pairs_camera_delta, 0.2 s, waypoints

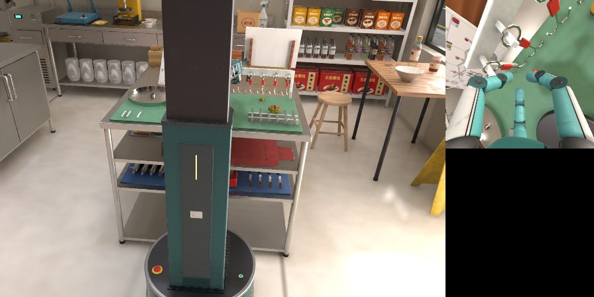R 36 -371 1941, -10 35 93, 6 94 -35, 29, tips 0 -23 152, 19 11 153, -20 11 153. Base. Camera 1558, 4 -87 -49

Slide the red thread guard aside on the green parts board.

position x=-1 y=+24 z=+13 grip=-1 thumb thumb_x=+0 thumb_y=+1 thumb_z=+0 index index_x=+0 index_y=+0 index_z=-1 middle middle_x=+0 middle_y=+0 middle_z=+0 | base forward=+0 left=+0 turn_left=+0.0
